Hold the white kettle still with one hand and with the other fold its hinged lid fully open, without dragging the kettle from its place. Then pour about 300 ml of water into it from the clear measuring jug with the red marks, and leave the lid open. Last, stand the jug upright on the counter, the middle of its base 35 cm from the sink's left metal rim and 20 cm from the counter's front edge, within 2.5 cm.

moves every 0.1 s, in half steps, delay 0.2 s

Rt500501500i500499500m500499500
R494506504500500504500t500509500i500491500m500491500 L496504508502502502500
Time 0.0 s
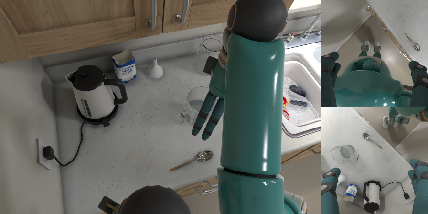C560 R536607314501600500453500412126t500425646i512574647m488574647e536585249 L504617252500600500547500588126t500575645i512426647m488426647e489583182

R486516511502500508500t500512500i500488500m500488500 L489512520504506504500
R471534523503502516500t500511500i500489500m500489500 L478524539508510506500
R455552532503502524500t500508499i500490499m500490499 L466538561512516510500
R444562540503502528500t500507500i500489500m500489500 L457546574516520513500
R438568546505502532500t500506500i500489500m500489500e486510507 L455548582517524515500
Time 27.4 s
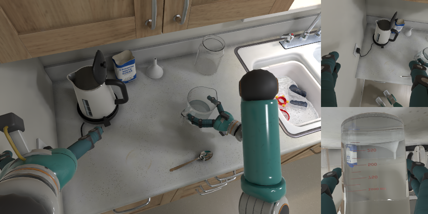C560 R553702365430529566431500427114t500430645i512560646m488563647e569614333 L461592283476576560593500538126t500576646i512426647m488426647e478600194

Rt500532502i500476501m500475501
Rt500531501i500473501m500473501
hold
hold
R500500500t500530502
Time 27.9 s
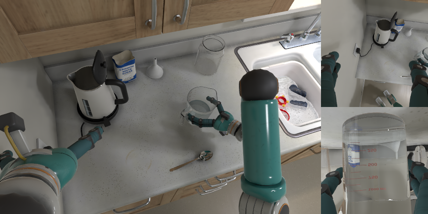C560 R553702365430529566431500427108t500436646i512560647m488562647e569614333 L461592283476576560593500538126t500576646i512426647m488426647e478600194

hold
hold
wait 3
R498498499
R496492500500496500500
R490484502500490500500
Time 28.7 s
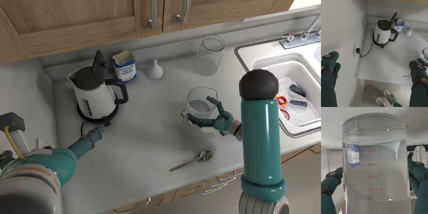C560 R553702365430529566431500427108t500436645i512560647m488562647e569614333 L461592283476576560593500538126t500576646i512426647m488426647e478600194

R485476503502484501500
R476470503502480501500e458488485
R466460500500478500500e447484476
R454458493500478500500e453476468
R441456487500478500500
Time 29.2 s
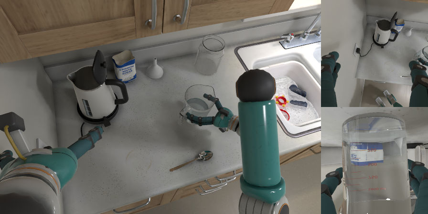C560 R548697366422529556441500419108t500436645i512560647m488562647e561611329 L461592283476576560593500538126t500576646i512426647m488426647e478600194

R432458480499480502500
R424454473499482502500e433476446
R418458470499484502500e427480441
R413460467499486502500e428484435
R415458468499486502500e432486428
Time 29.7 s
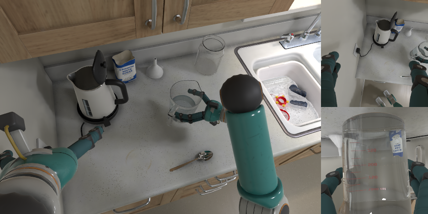C560 R530685361413529541457499410108t500436645i512560647m488562647e546604316 L462592283476576560593500538126t500576646i512426647m488426647e479600194

R416458467499484502500e429492421
R414460466499484502500e431502420
R413458467499486502500e431510416
R413460467499486502500e434518415
R414466470497488501500e443524420
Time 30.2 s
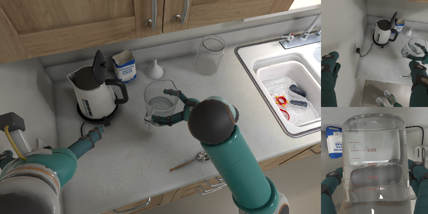C560 R504674351408528527471497404108t500436645i512560647m488562647e527603294 L461592283476576560593500538126t500576646i512426647m488426647e479600194

R415472473495492502500e448530423
R414476475494496503500e450538424
R413482476494498503500e449552425
R412486478493500505500e449564425
R413490481491504504500e460562431
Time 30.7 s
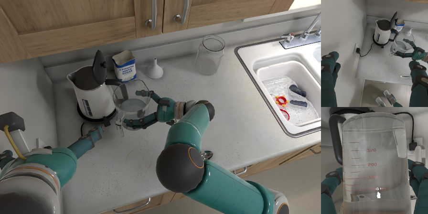C560 R483668345406528520477493403108t500436645i512560647m488562647e512613273 L461592283476577560593500538126t500576646i512426647m488426647e478600194

R413492481491504504500e470554437
R413490481491504504500e481544447
R415494482489504503500e483546455
R416490483488504505500e489536465
R422490486487504507500e497516480
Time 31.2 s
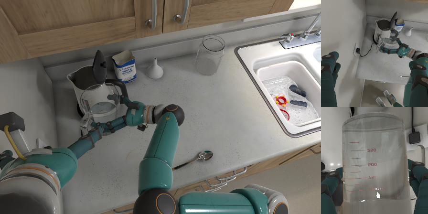C560 R458665340406526520475484405108t500436645i512560647m488562647e504627256 L461592283476576560593500538126t500576646i512426647m488426647e478600194

R436486493486504509500e502498496
R446480499482502508500
R459478505479502509500
R471478512476502510500e496502520
R480476516473500513500e494506524
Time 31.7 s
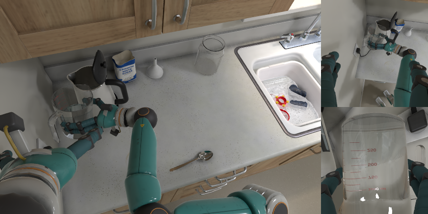C560 R438662338404522519474466409108t500436645i512560647m488562647e503628255 L461592283476576560593500538126t500576646i512426647m488426647e478600194

R485474519473500513500e500492530
R488476518473500513500e505482532
R490470519475500514500
R491474518476500512500
R492478516479500509500
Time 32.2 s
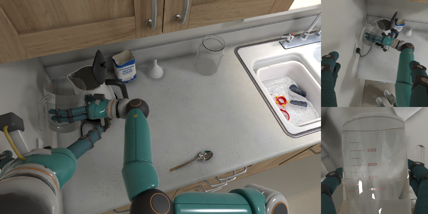C560 R433656343402515515479442421108t500436645i512560647m488562647e504626263 L461592283476577560593500538126t500576646i512426647m488426647e479600195

R494486511485500508500
R496488507490500506500
R498492504494500503500
hold
R500498500
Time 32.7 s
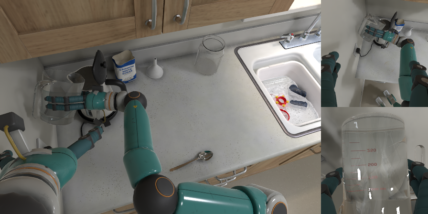C560 R431652346401510513483431429108t500435645i512560647m488562647e505624268 L461592283476577560593500538126t500576646i512426647m488426647e479600195

hold
hold
hold
hold
hold
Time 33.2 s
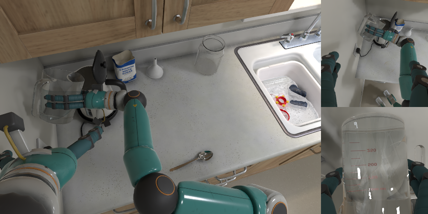C560 R431652346401510513483431430108t500435645i512560647m488562647e505624268 L461592283476577560593500538126t500576646i512426647m488426647e479600195

hold
hold
hold
R495492513485500508500
R491486525472498515500
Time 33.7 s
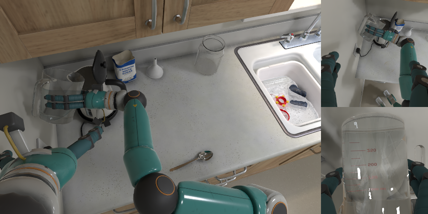C560 R431652346401510513483431430108t500435645i512560647m488562647e505624268 L461592283476576560593500538126t500576646i512426647m488426647e479600195

R493486526470498514500e501502537
R498490517473500513500e497508519
R501490507476500512500e499504511
R504492502476500510500e503496511
R503492504482500508500e504494509
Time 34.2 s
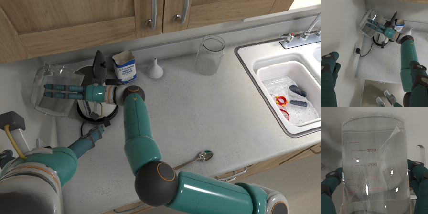C560 R430650351401502512492416447108t500435645i512560647m488561647e505624275 L461592283476576560593500537126t500576646i512426647m488426647e478599194

R501494503491500504500e505492507
R500492500496500503500
hold
R503498499497500501500 L501500498
R502498501496500503500
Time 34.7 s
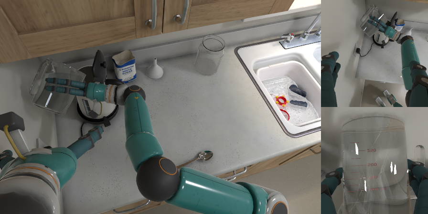C560 R430649352401498512496410457108t500435645i512560647m488561647e506623277 L461592283476576560593500538126t500576646i512426647m488426647e478600194

hold
R502498501497500501500
R502496501497500501500
R500496500496500503500
R500496500496500503500
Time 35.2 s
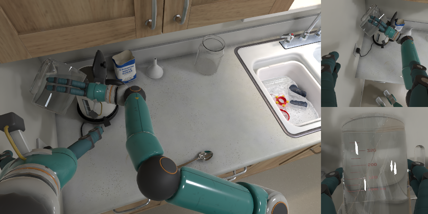C560 R430648352401498512497409459108t500435645i512560647m488561647e506622277 L461592283476576560593500538126t500576646i512426647m488426647e478600194

R502496501496500503500
R503494499
R501494498497500501500
R500494500497500501500
R500496500496500503500
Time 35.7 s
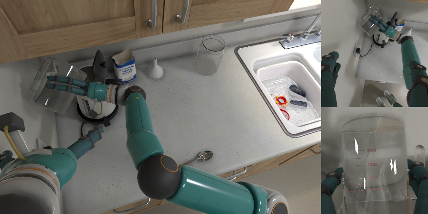C560 R430648352401496512499407462108t500435645i512560647m488561647e506622277 L461592283476577560593500538126t500576646i512426647m488426647e478600194

R502498501496500503500
R502496501496500503500
R502494501497500501500
R500494500497500501500
R502496501495500502500
